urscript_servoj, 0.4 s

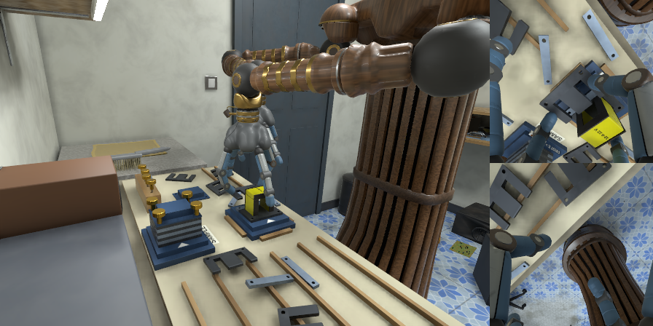R joints 50 86 -101 133 80 -84 -99, 490 -156 114, 0 0 -100, -100 -5 0, 88, tips 0 -53 179, 146 0 158, 0 54 179, -145 0 159. L joints 31 83 -97 106 81 -86 79, 624 45 95, -1 0 -100, -100 -6 1, 75, tips 0 47 179, 116 0 177, 0 -48 179, -116 0 177. Torso joints 365. Camera 952 687 391, -42 -85 -31, -90 44 2
servoj([0.8766, 1.5088, -1.7637, 2.3174, 1.3915, -1.4722, -1.7363]) # right
rq_move(141) # right
set_thumb([0.000, -0.053, 0.179]) # right
set_index([0.146, 0.000, 0.158]) # right
set_middle([0.000, 0.054, 0.179]) # right
set_ring([-0.145, 0.000, 0.159]) # right
servoj([0.5408, 1.4402, -1.6914, 1.8516, 1.4146, -1.4958, 1.3812]) # left
rq_move(158) # left
set_thumb([0.000, 0.047, 0.179]) # left
set_index([0.116, 0.000, 0.177]) # left
set_middle([0.000, -0.048, 0.179]) # left
set_ring([-0.116, 0.000, 0.177]) # left
set_torso([0.365])

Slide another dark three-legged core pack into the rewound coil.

servoj([0.8768, 1.5084, -1.7640, 2.3169, 1.3914, -1.4718, -1.7371]) # right
rq_move(140) # right
set_middle([-0.001, 0.054, 0.179]) # right
set_ring([-0.146, 0.000, 0.158]) # right
servoj([0.5474, 1.4211, -1.7119, 1.8509, 1.3841, -1.4749, 1.3791]) # left
rq_move(177) # left
set_thumb([0.000, 0.019, 0.166]) # left
set_middle([0.000, -0.006, 0.158]) # left
